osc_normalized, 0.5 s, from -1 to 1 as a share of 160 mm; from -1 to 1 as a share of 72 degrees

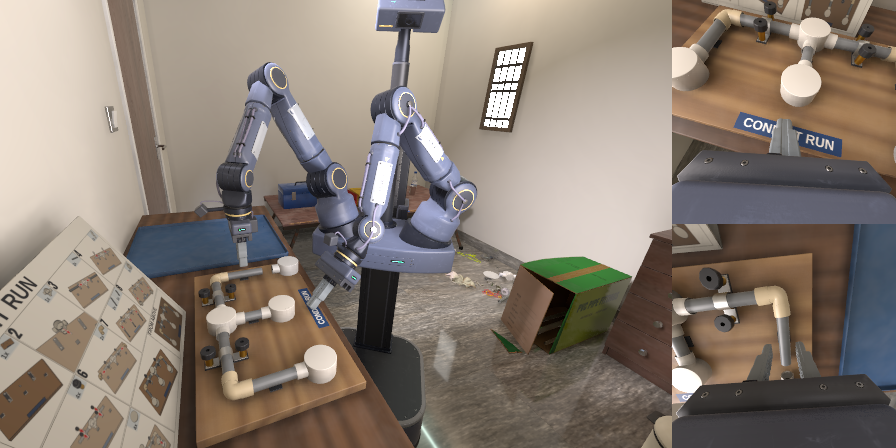R 373 -356 82, 0 0 -100, -80 -60 0, 33. L 449 -131 35, 51 -47 -72, -67 -74 1, 0. Base. Camera 1032 40 478, -91 -19 -36, -22 97 4

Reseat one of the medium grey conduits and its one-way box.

[-0.008, 0.004, -0.098, 0.001, 0.000, -0.007, 0.40, 0.000, 0.000, 0.000, 0.000, 0.000, 0.000, 1.00, 0.000, 0.000, 0.000]
